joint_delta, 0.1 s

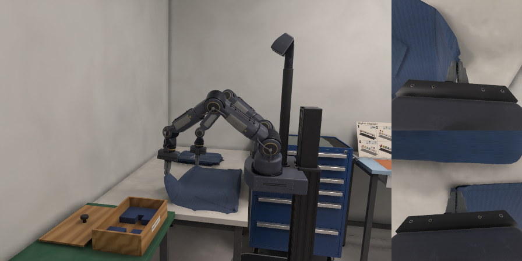R joints 15 49 -3 91 -29 33 -84, 515 -323 41, 8 0 -100, -100 0 -8, 2. L joints 3 51 9 78 -35 52 -66, 588 187 125, 9 0 -100, 100 -1 9, 3. Torso joints 573. Base. Camera 164 1645 614, 18 -97 -17, -98 -19 2

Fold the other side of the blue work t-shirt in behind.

R502487499521496474502498 L493450494571491463529498 B500500500
